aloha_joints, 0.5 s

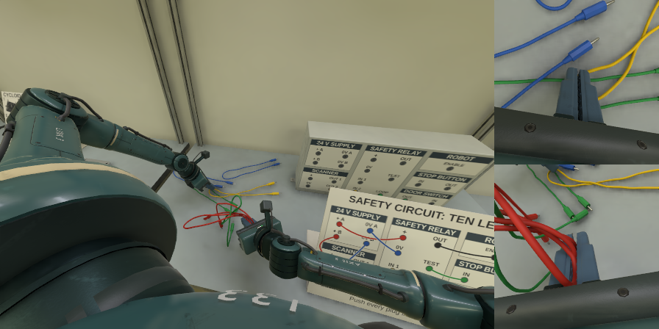R joints 64 -2 -108 95 8 -42 72, 344 243 93, 36 76 -54, 90 -44 -1, 4. L joints -65 103 16 93 114 -13 -27, 418 485 28, 46 -15 -87, -33 -95 -1, 1. Torso joints 497. Base. Head 37 40. Camera 97 51 584, 61 46 -64, 61 -80 0
[-1.130, 1.790, 0.281, 1.622, 1.986, -0.223, -0.471, 0.01, 1.124, -0.034, -1.888, 1.666, 0.134, -0.730, 1.255, 0.03, 0.497, 0.000, 0.000, 0.000, 0.650, 0.699]

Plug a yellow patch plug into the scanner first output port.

[-1.128, 1.790, 0.278, 1.624, 1.982, -0.221, -0.467, 0.20, 1.124, -0.034, -1.888, 1.666, 0.134, -0.729, 1.255, 0.00, 0.497, 0.000, 0.000, 0.000, 0.649, 0.699]
